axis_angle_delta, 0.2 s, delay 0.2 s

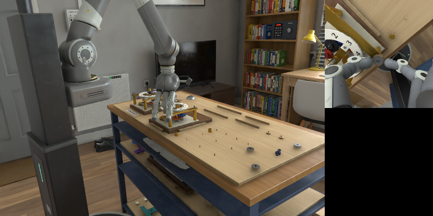R 353 -207 108, 0 0 -100, -85 -52 0, 25, tips 0 -25 158, 30 122 159, 0 22 160, -30 121 160. Base. Camera -376 -1000 461, 63 72 -30, 74 -67 -5

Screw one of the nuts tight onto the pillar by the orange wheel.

position: 0.2 -0.1 -0.1; rotation: 0.01 0.00 1.00 54.0; gripper: 2.4; thumb: 0.0 0.0 0.0; index: 0.0 0.2 -0.3; middle: 0.0 0.0 0.0; ring: 0.0 0.3 -0.3
base: 0.0 0.0 0.0
